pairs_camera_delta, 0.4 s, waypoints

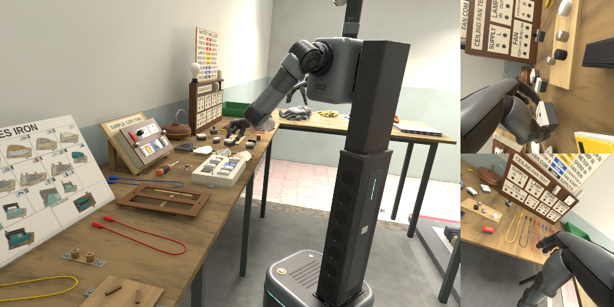R 411 -318 1868, -5 96 28, -83 -19 52, 96, tips 17 -13 122, 29 106 123, 6 107 125, -18 107 121. L 1 -81 1639, -55 81 -19, 72 35 -60, 28, tips 17 -14 124, 26 -73 125, 6 -45 64, -13 -42 57. Base. Camera 463, 6 -95 -30

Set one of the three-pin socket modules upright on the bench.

R: position x=+0 y=+0 z=+0 thumb thumb_x=+0 thumb_y=+0 thumb_z=+0 index index_x=+0 index_y=+0 index_z=+0 middle middle_x=+0 middle_y=+0 middle_z=+0 ring ring_x=+0 ring_y=+0 ring_z=+0 | L: position x=+0 y=+4 z=+2 rotation rx=+0.2 ry=+0.1 rz=-0.1 grip=-15 thumb thumb_x=+3 thumb_y=-22 thumb_z=-3 index index_x=-2 index_y=+21 index_z=-6 middle middle_x=+0 middle_y=+1 middle_z=+1 ring ring_x=+0 ring_y=+0 ring_z=+0
